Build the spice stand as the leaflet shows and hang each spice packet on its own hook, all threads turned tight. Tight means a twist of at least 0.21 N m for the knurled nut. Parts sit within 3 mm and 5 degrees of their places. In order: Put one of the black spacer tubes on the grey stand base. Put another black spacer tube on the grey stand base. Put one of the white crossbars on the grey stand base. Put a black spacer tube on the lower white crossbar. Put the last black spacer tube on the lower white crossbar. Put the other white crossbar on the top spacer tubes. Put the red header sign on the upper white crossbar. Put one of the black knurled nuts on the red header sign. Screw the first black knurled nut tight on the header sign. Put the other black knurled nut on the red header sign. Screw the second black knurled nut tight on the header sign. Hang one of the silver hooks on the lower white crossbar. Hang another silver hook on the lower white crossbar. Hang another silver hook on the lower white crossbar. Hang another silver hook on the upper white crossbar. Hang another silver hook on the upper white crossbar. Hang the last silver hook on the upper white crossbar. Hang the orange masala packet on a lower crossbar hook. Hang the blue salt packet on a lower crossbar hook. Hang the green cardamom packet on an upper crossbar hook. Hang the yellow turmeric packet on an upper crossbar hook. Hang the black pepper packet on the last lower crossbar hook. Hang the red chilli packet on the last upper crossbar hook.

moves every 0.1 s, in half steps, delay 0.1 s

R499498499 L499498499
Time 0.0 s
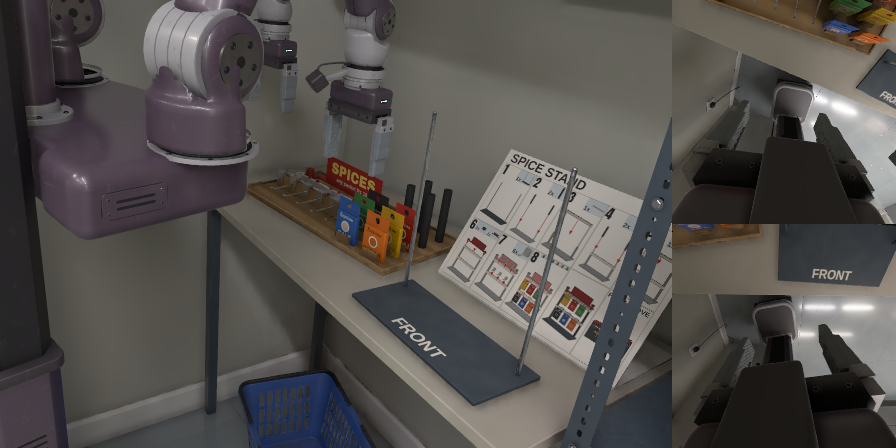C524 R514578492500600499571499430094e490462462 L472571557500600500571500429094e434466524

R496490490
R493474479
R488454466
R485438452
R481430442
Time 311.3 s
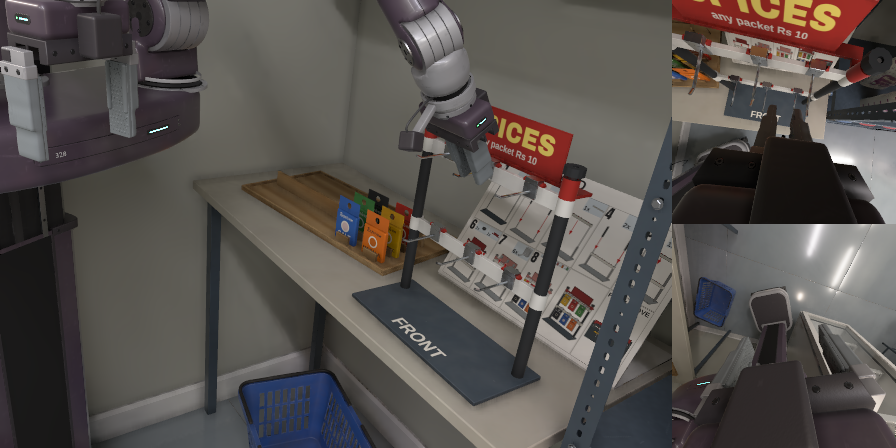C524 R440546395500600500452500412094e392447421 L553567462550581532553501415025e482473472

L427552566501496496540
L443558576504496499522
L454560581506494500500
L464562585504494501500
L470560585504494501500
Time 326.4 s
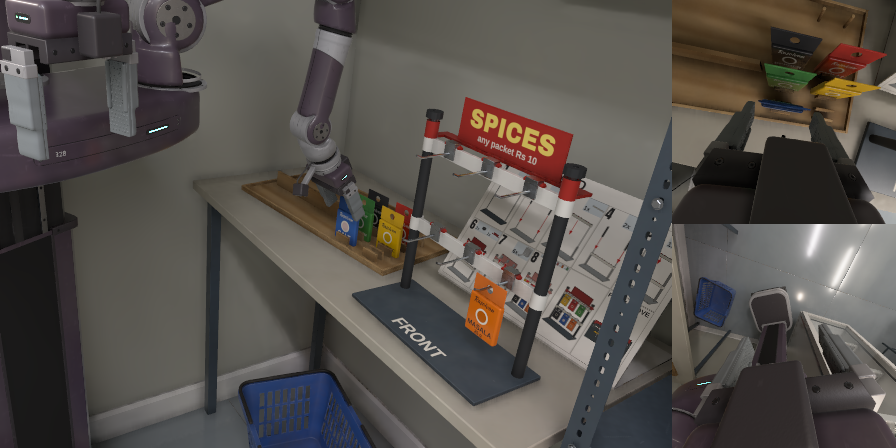C524 R440546395500600500452500412094e392447421 L519627561539586533565500424080e498509542

L513532513
L509524508500500500500
L504512504
hold
hold
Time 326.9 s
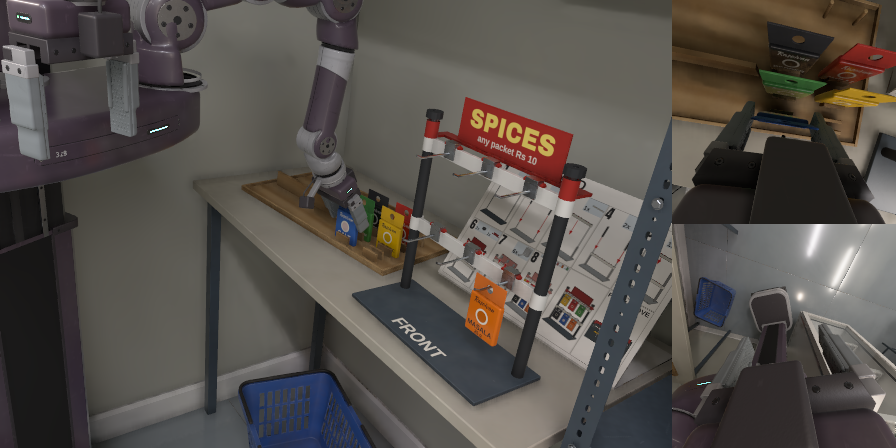C524 R440546395500600500452500412094e392447421 L522633563539586533565500424080e499515544

L499496499500500500496
hold
hold
L496498499500500500496
hold
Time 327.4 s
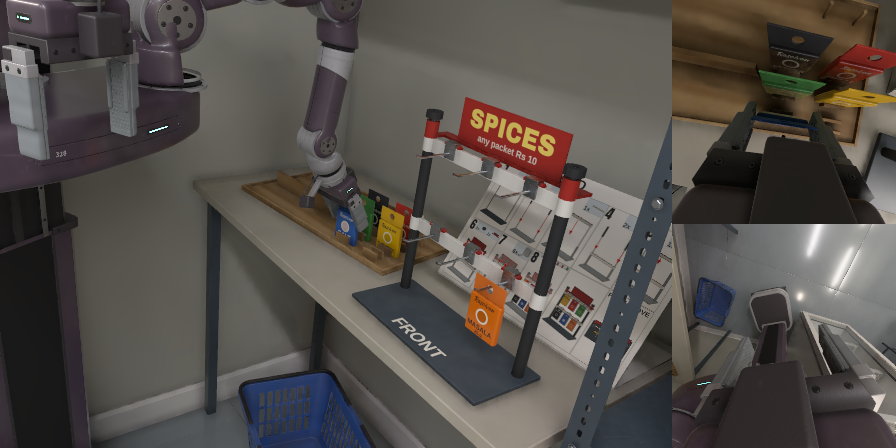C524 R440546395500600500452500412094e392447421 L522633563539586533565500424072e499515544

L499498499500500500496
hold
L499498499500500500496
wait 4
L499476499
L499454499
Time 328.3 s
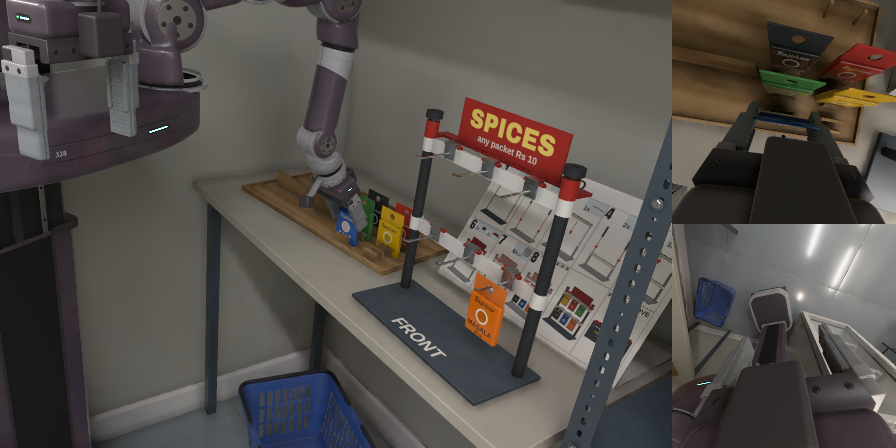C524 R440546395500600500452500412094e392447421 L521633563539586533565500424070e499513543

L499444499
L499450496
L503464480501500501500
L505480460503502503500
L509490433504504504500
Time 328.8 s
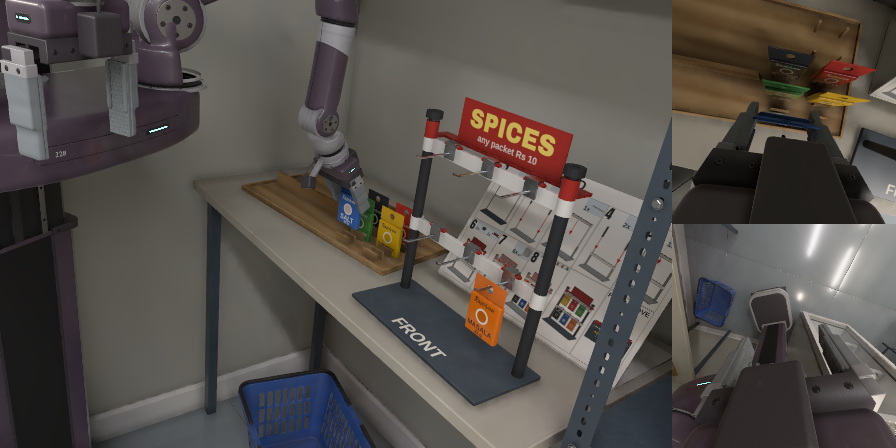C524 R440546395500600500452500412094e392447421 L522621560538586533565501424070e498502538

L513494412504506504500
L513498398503508506500
L510502395501506504500
L510506395503504503500
L511508397501504501500
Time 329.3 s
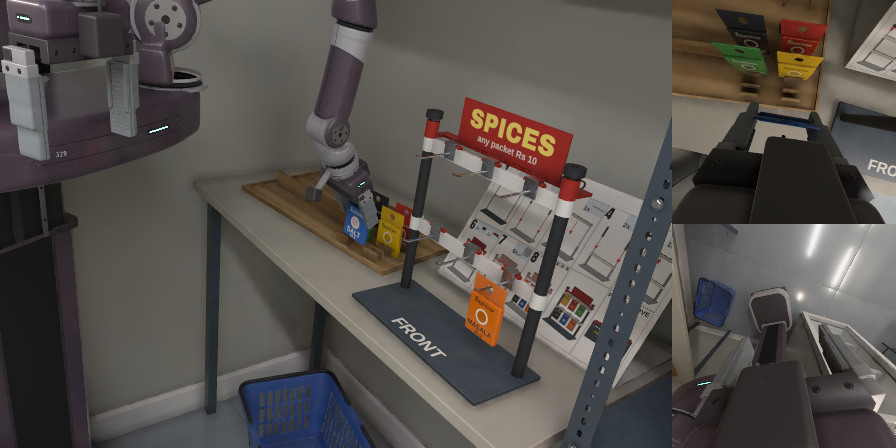C524 R440546395500600500452500412094e392447421 L525621535536587535561506421070e505502512

L511508397501506501500
L513506398
L514506397499504501500
L518506398499506499500
L523502399499506499500
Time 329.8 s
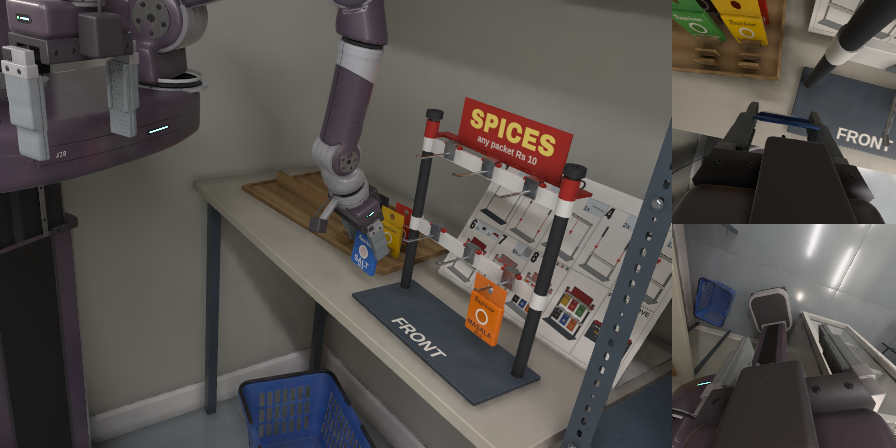C524 R440546395500600500452500412094e392447421 L529623506537587534558508419070e504505484

L530498401497506497500
L537492402496506496500
L544486406496506496500
L554478416494506497500
L561474431494504497500
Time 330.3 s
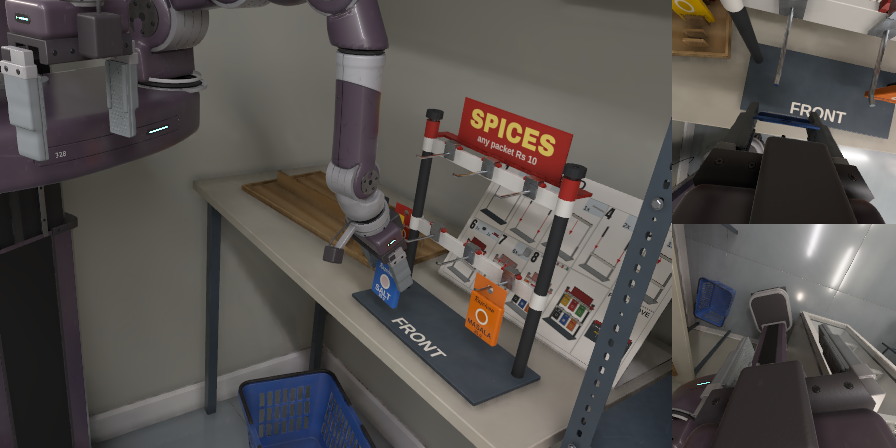C524 R440546395500600500452500412094e392447421 L539622479541586530554504416070e500505469

L557476453496502496500
L545480474496502496500
L525488488
hold
hold
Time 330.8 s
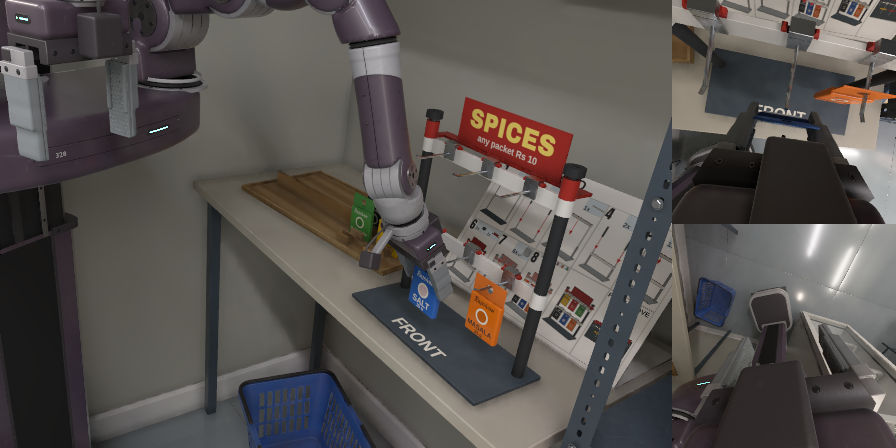C524 R440546395500600500452500412094e392447421 L551617470543586526552500415070e500505468

hold
hold
L497498503
L497498506
hold
hold
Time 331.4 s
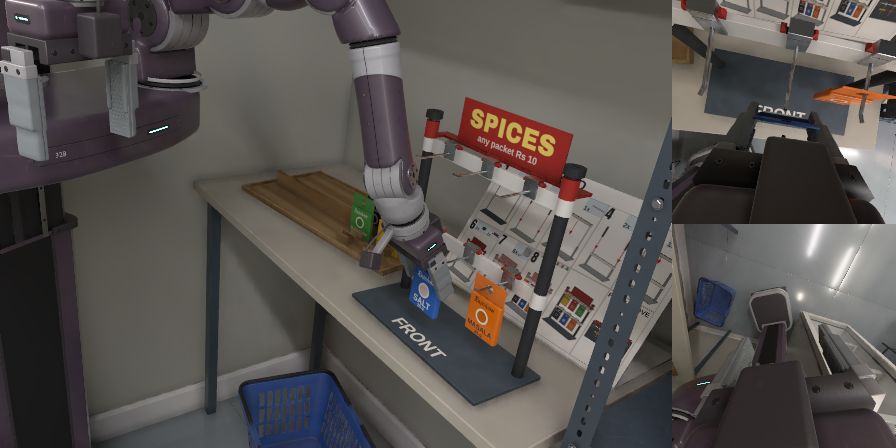C524 R440546395500600500452500412094e392447421 L551617470544586526552500414070e500505469

hold
L510502510
L521504518
L530504521
L533502521
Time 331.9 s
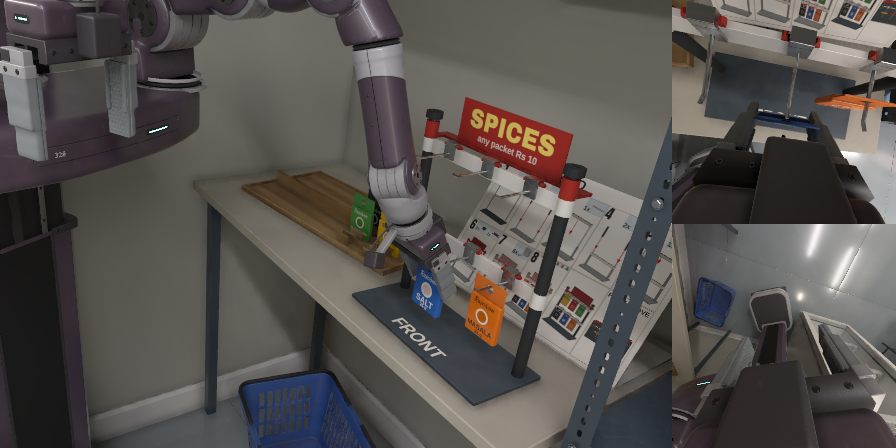C524 R440546395500600500452500412094e392447421 L554618472543586527552500415070e502507471

L531502522
L527500518
L516500510
hold
hold
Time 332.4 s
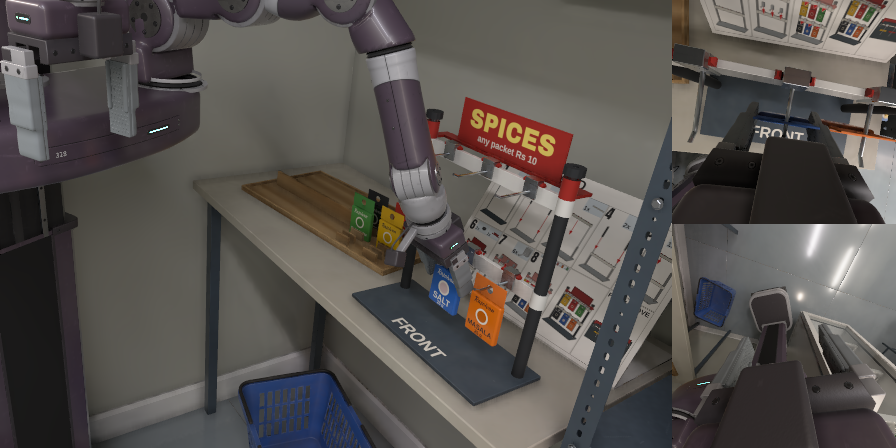C524 R440546395500600500452500412094e392447421 L561619477543586527552500415070e505509475

hold
hold
L499502501
L499506501500502500510
L497504500500502500507
L497500500
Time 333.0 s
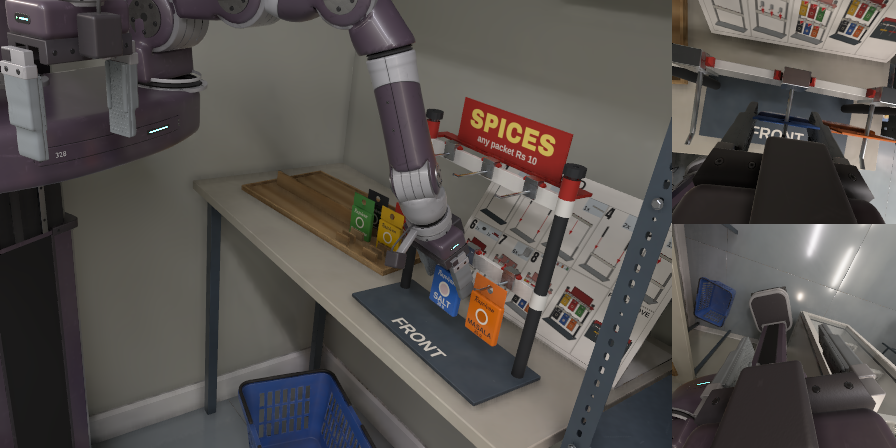C524 R440546395500600500452500412094e392447421 L561620477544586526551500414077e505510475

hold
hold
hold
hold
L480492489
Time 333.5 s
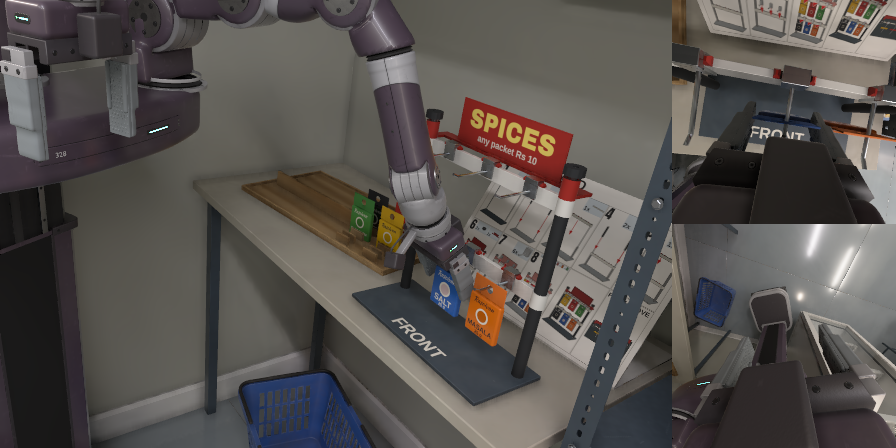C524 R440546395500600500452500412094e392447421 L561620477544586526551500414077e505510475

L460486478
L447484471
L444486474501498499500
L449496489503498497500
L456506511503498497500
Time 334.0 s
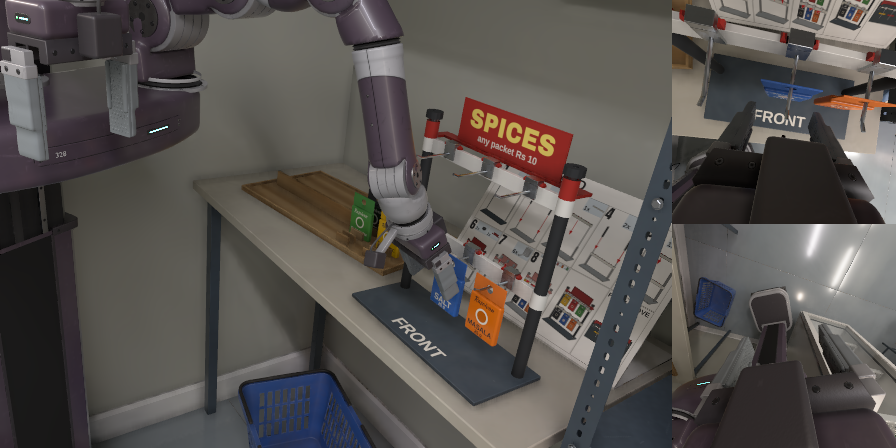C524 R440546395500600500452500412094e392447421 L550617471545585527552500414077e500505468

L455518540506498497500
L449526564507498498503
L447526583507496496500
L453522594507496496500
Re500500497 L459516600506496497500e525518546
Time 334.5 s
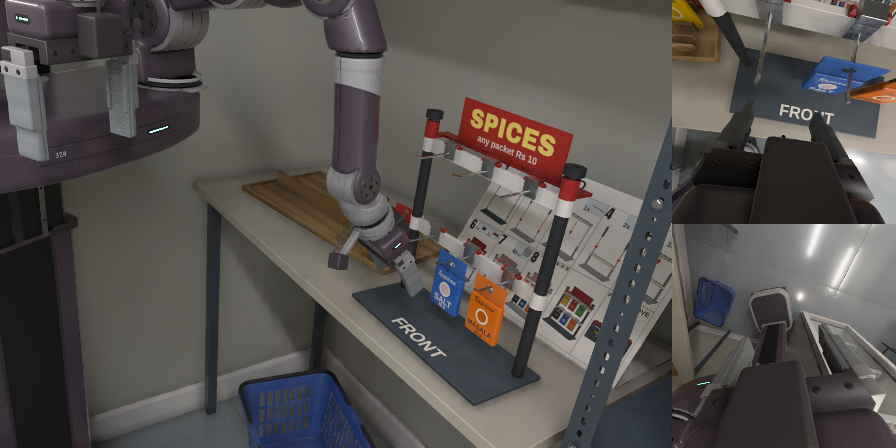C524 R440546395500600500452500412094e392447421 L537623486546583533554503416080e501508473

L465512602506494497500
L473508605504494496500
L477502606506496494500
L480498606506496494500
L483496606504494493500
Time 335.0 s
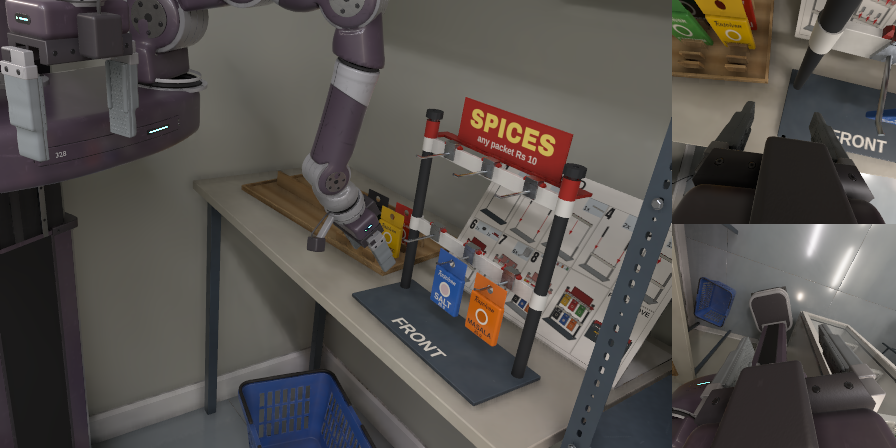C524 R440546395500600500452500412094e392447421 L530626514548579538557505418080e507512493

L485496608503494491500
L485496608503494491500
L486494606503494491500
L487492605503494491500
L487492605503494491500
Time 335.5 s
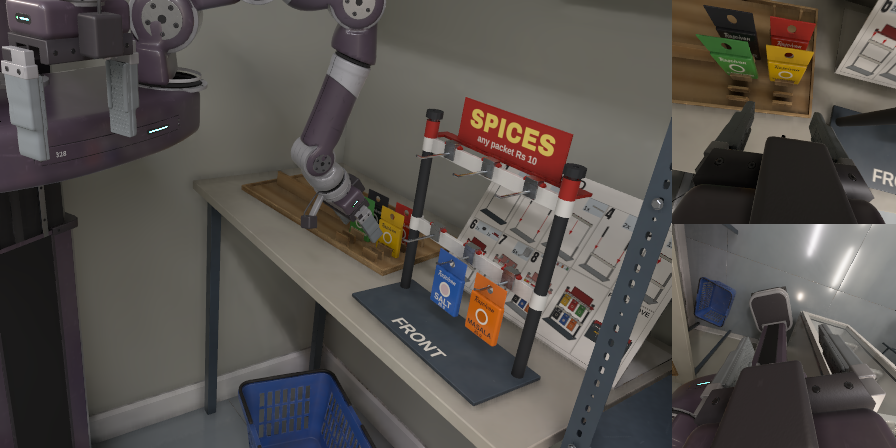C524 R440546395500600500452500412094e392447421 L527625543551575542562502421080e506514524

L486494601503496491500
L487494582504496493500
L491494558503496494500
L495496528
hold
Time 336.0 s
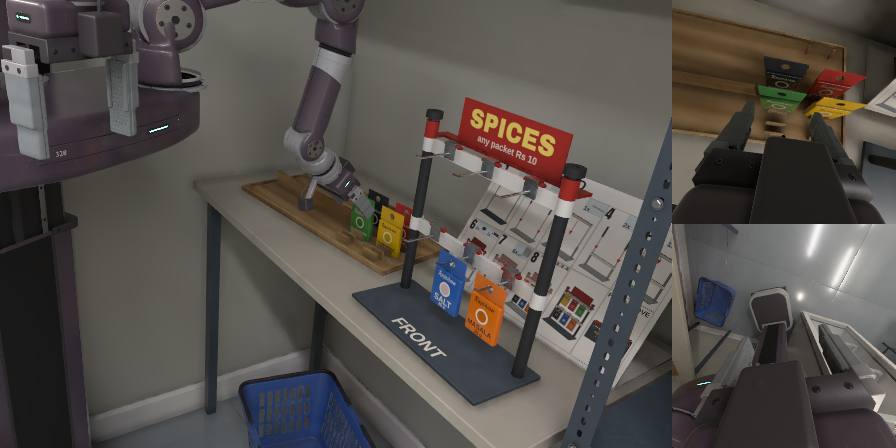C524 R440546395500600500452500412094e392447421 L524624565554571545565500424080e499515542

hold
hold
hold
hold
L497498497
L499498496
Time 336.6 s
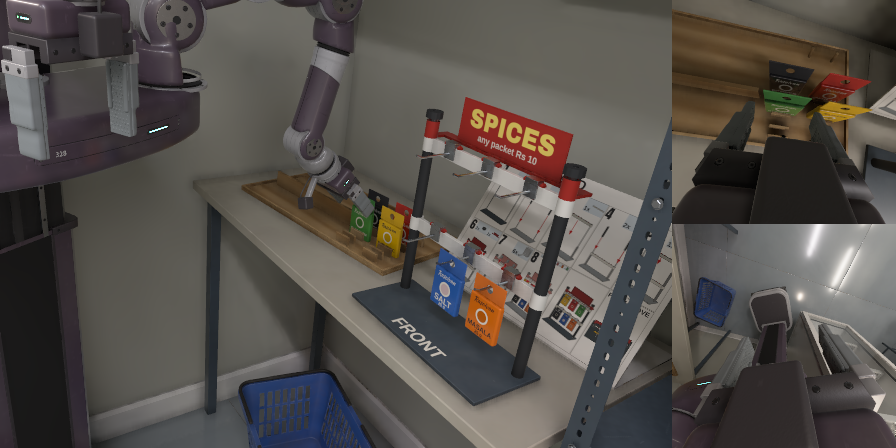C524 R440546395500600500452500412094e392447421 L524624565554571546565500424080e499515542

hold
hold
hold
L506506506
L513516513
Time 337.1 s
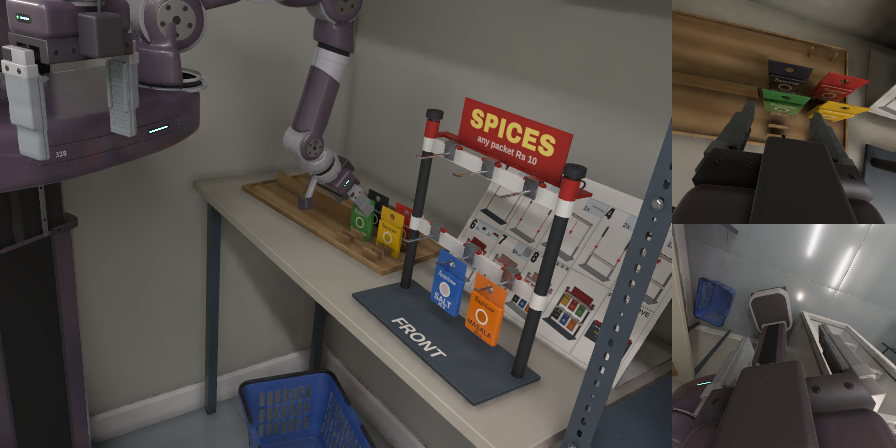C524 R440546395500600500452500412094e392447421 L524625565554571546565500424080e499516542

L520524517
L523528519
L520524517
L514518511
L507508507
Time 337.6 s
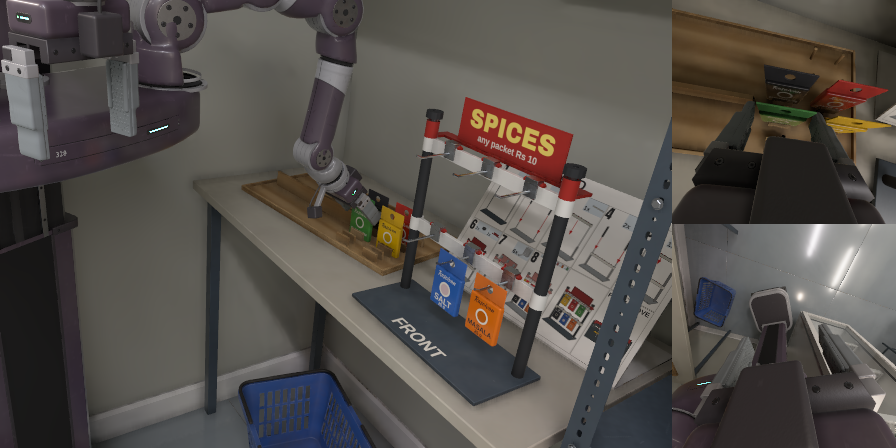C524 R440546395500600500452500412094e392447421 L530632570554571546565500424080e500522544

hold
hold
L497498497500500500496
hold
L499498499500500500496
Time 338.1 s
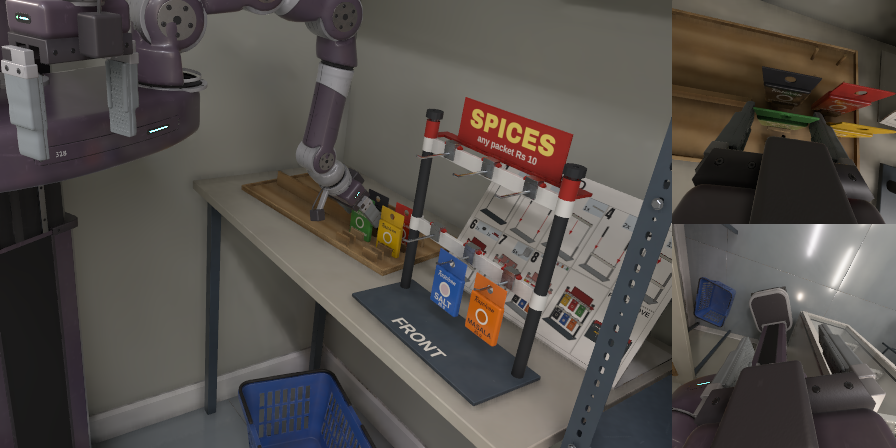C524 R440546395500600500452500412094e392447421 L531633570554571546565500424076e500523544

hold
L497496500500500500496
hold
L499498499500500500496
L499498499
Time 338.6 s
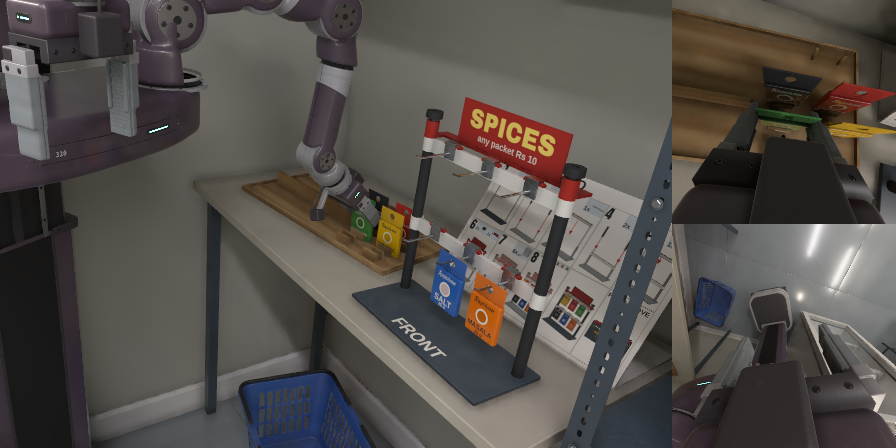C524 R440546395500600500452500412094e392447421 L531632571554571545565500424065e499523544

L499498499501500499496
hold
hold
hold
L499476499
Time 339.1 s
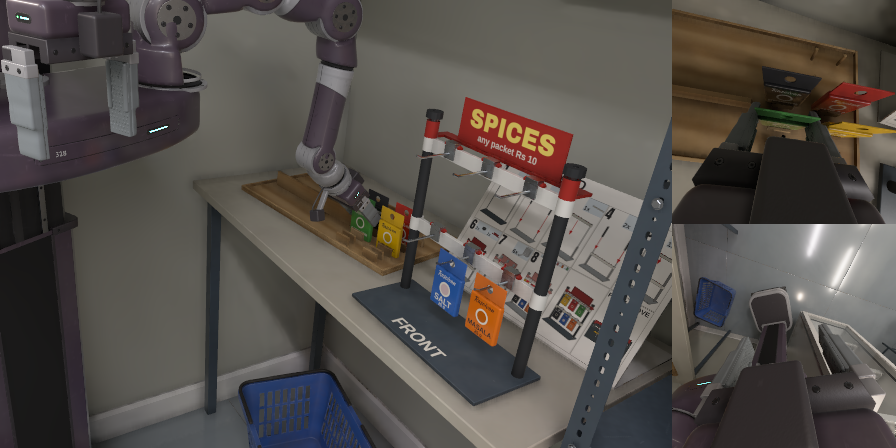C524 R440546395500600500452500412094e392447421 L531632571554571546565500424066e500523544

L499450499
L496436496
L493434487
L490434465500500503500
L489438442503502506500
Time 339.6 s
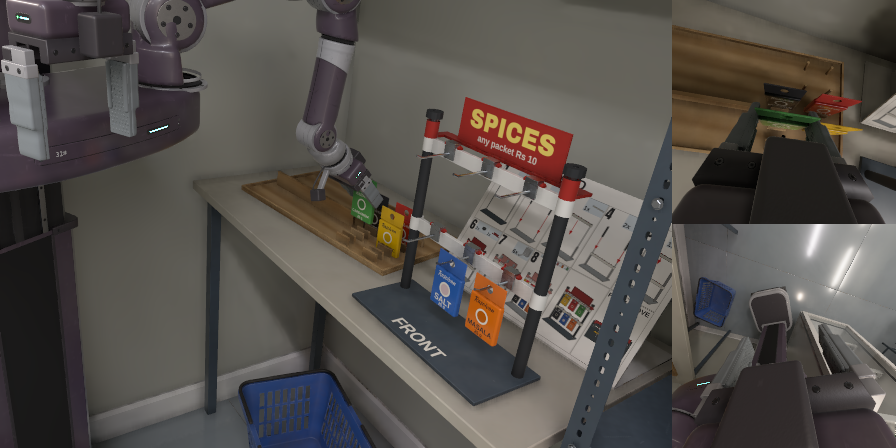C524 R440546395500600500452500412094e392447421 L529617567553571546565500424066e498507540

L492444422503502506500
Re499500499 L497448405503504503500e520450411
L501454398503504503500
L504460395503506503500
L507464395
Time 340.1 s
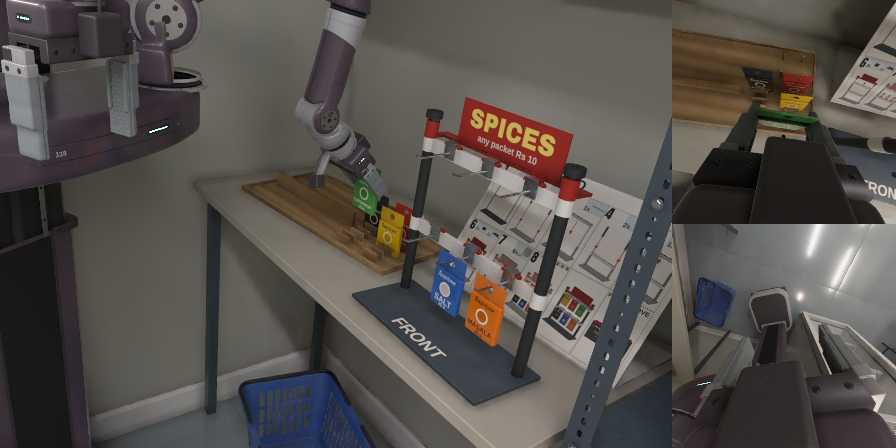C524 R440546395500600500452500412094e392447421 L529604542552572546562505422066e502494516

L507464395501504501500
L508464394503504500500
L510466392501504499500
L513470392500504500500
L515470392500504500500
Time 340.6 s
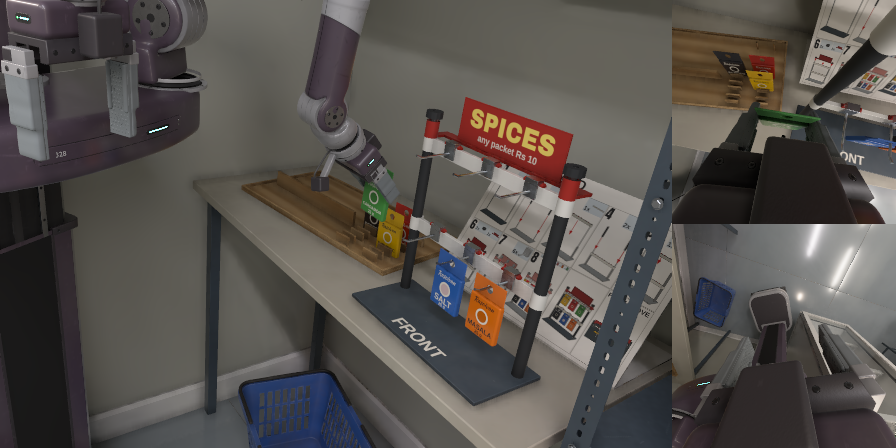C524 R440546395500600500452500412094e392447421 L532595514554571545559506420066e496485488

L518472392499504499500
L520474394499506499500
L524474395499506499500
L530474395499504499500
L534476396497504497500
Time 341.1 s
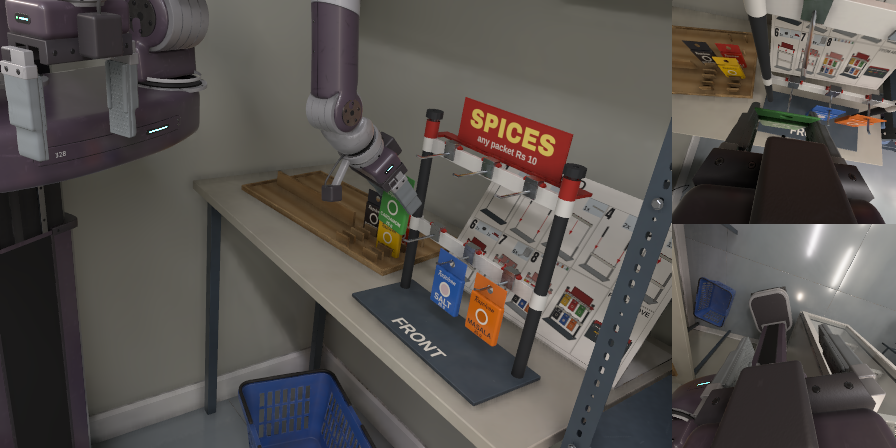C524 R440546395500600500452500412094e392447421 L538588485556571542556505418066e488482471

L538476400497506497500
L548476405497506497500
L557476410497504497500
L565476418497504497500
L571474430497504497500
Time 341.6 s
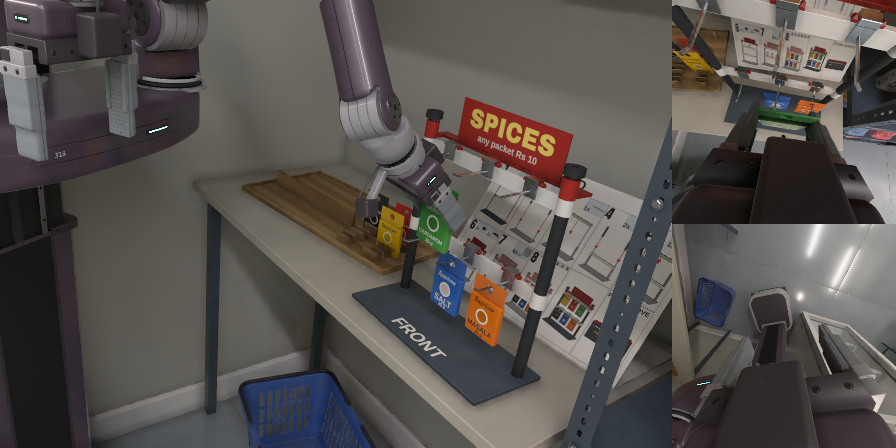C524 R440546395500600500452500412094e392447421 L554581457559571539553502415066e486486462

L564476448497504497500
L549482470497504497500
L525488488
L508494500
L500498503
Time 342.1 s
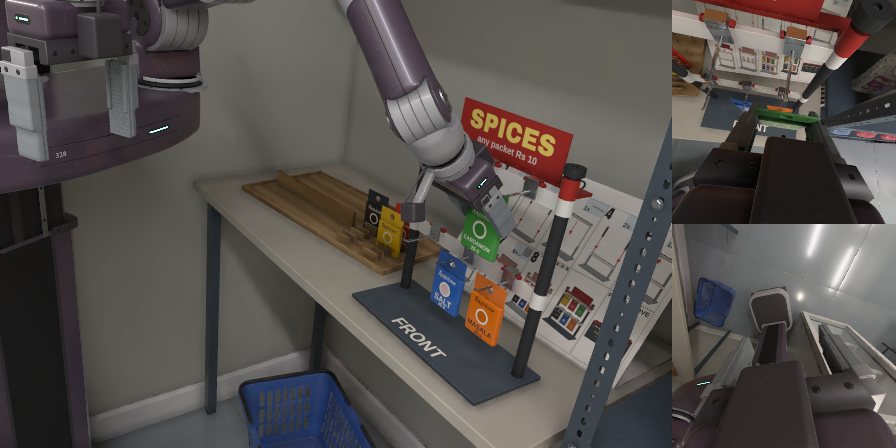C524 R440546395500600500452500412094e392447421 L563578451561571536551500414066e488490461

hold
hold
hold
L499498504
hold
L499500504
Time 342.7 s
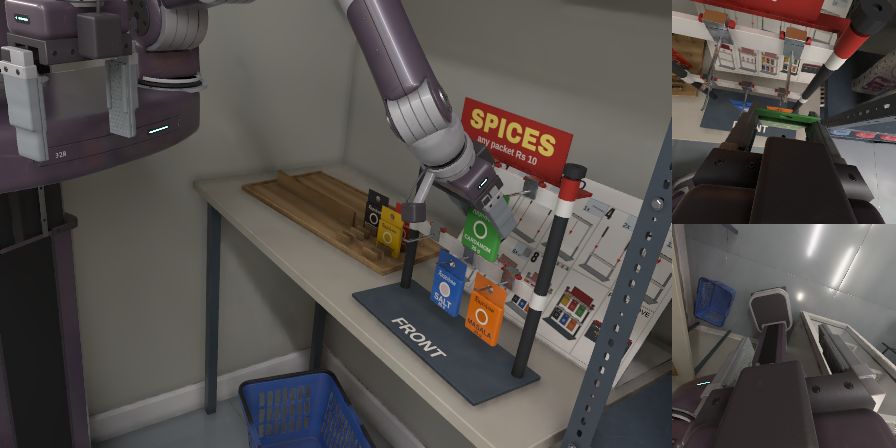C524 R440546395500600500452500412094e392447421 L563578451561570537551500414066e489490461

hold
L499498501
hold
L504496507
L516496515499500501500
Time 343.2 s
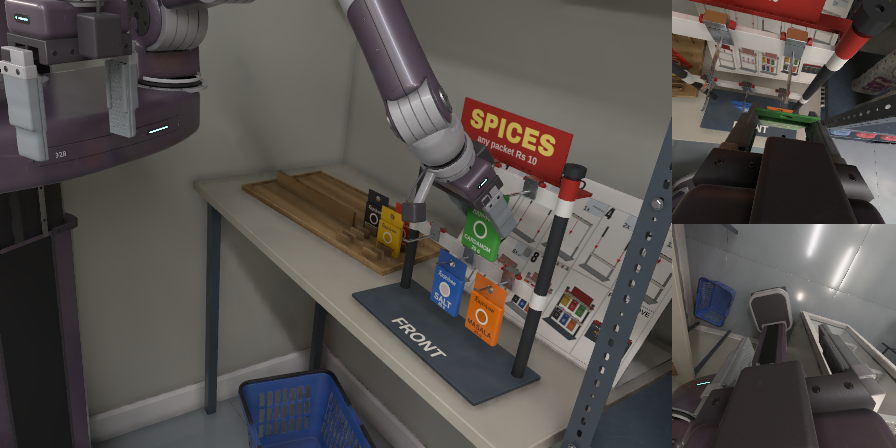C524 R440546395500600500452500412094e392447421 L563578452561570537551500414066e489490461

L526498519497500503500
L531500522
L533500521
L531500522
L521500515
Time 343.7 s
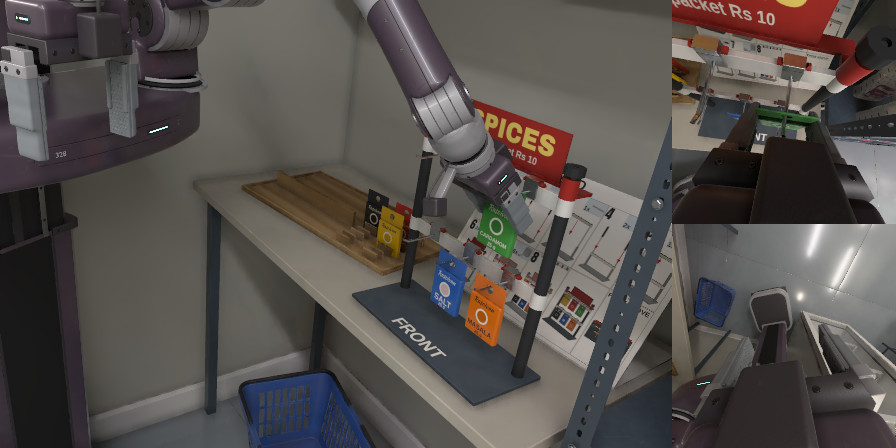C524 R440546395500600500452500412094e392447421 L572579457560572536551500414066e493492465

hold
hold
L497498500
hold
L499500501
L499504501
